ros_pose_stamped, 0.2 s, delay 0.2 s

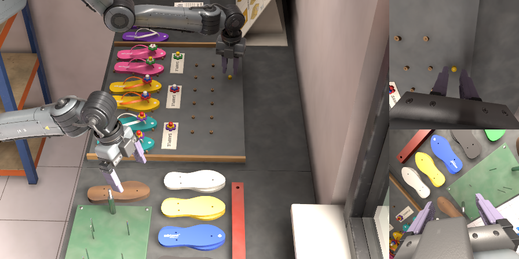R 545 -89 1005, 24 8 -97, 1 -100 -8, 94. L 482 592 853, 0 0 -100, 95 31 0, 27. Base. Camera 1195 -847 2080, -37 62 -69, 87 50 -1
right_pose: {position: {x: 0.5446, y: -0.0886, z: 1.0050}, orientation: {x: -0.992, y: 0.000, z: -0.118, w: 0.039}}
right_gripper: {position: 0.0940}
left_pose: {position: {x: 0.4823, y: 0.5915, z: 0.8530}, orientation: {x: 0.589, y: 0.808, z: -0.001, w: 0.000}}
left_gripper: {position: 0.0270}
base: {forward: 0.0000, left: 0.0000, turn_left: 0.000}

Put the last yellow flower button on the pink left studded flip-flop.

right_pose: {position: {x: 0.5446, y: -0.0886, z: 1.0049}, orientation: {x: -0.992, y: 0.000, z: -0.118, w: 0.039}}
left_pose: {position: {x: 0.4823, y: 0.5912, z: 0.8268}, orientation: {x: 0.589, y: 0.808, z: -0.001, w: 0.000}}
base: {forward: -0.0001, left: 0.0000, turn_left: 0.000}
